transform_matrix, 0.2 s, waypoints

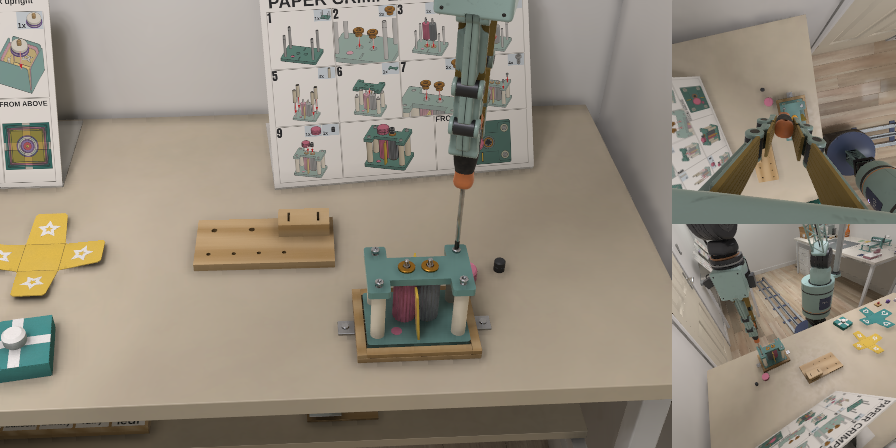R 554 -701 290, 0 0 -100, -95 33 0, 31. Base. Camera -322 -510 869, 77 -3 -63, -5 -100 0
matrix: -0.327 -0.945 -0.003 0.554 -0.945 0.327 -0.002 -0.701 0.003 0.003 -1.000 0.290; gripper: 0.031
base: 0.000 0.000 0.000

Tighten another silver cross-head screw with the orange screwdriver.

matrix: -0.400 -0.917 -0.003 0.554 -0.917 0.400 -0.001 -0.701 0.003 0.003 -1.000 0.286; gripper: 0.022
